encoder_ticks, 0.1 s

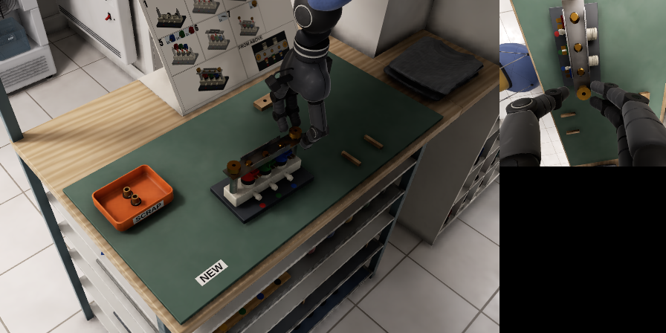R joints 132 21 -133 115 -52 22 -164, 703 -97 127, 4 -2 -100, 95 -32 4, 36, tips 0 -35 177, 15 23 178, -15 24 178. Torso joints 605. Base. Camera 297 534 785, 44 -54 -72, -75 -66 4
3545,2287,530,3354,1455,2300,179,36,0,-35,177,15,23,178,-15,24,178,605,0,0,2048

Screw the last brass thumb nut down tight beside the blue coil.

3546,2287,530,3354,1455,2301,179,37,0,-29,177,15,29,178,-15,28,178,605,0,0,2048
